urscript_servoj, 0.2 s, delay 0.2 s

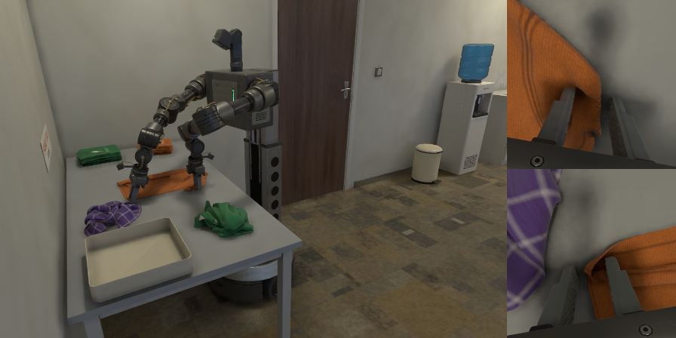R joints 80 -22 -125 28 -60 1 -21, 675 10 797, 36 -12 -93, -19 -98 5, 30. L joints 84 14 -113 116 -67 -16 -2, 385 96 796, -1 -5 -100, 20 98 -5, 35. Torso joints 732. Base. Camera 1129 1433 1454, -59 -72 -36, -77 64 -2
servoj([1.3917, -0.3753, -2.1833, 0.4863, -1.0496, 0.0100, -0.3742]) # right
rq_move(186) # right
servoj([1.4594, 0.2388, -1.9807, 2.0163, -1.1642, -0.2806, -0.0364]) # left
rq_move(174) # left
set_torso([0.732])
set_base([0.000, 0.000, 0.0000])

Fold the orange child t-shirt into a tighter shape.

servoj([1.3798, -0.3839, -2.1971, 0.4553, -1.0433, 0.0237, -0.3868]) # right
rq_move(195) # right
servoj([1.4508, 0.2368, -1.9826, 2.0077, -1.1598, -0.2872, -0.0381]) # left
rq_move(184) # left
set_base([0.000, 0.000, 0.0001])
